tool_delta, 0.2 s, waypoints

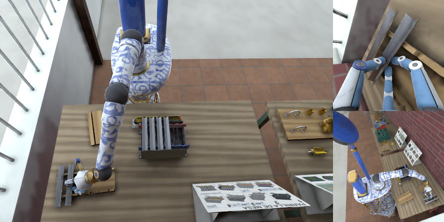R -387 1087 181, -70 71 -9, 70 71 9, 17, tips 0 -17 146, 14 8 146, -14 8 146. Base. Camera 1114, 5 87 48, 100 -6 0

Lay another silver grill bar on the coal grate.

R500500500500500500491t500505500i496498500m504498500 B500500500
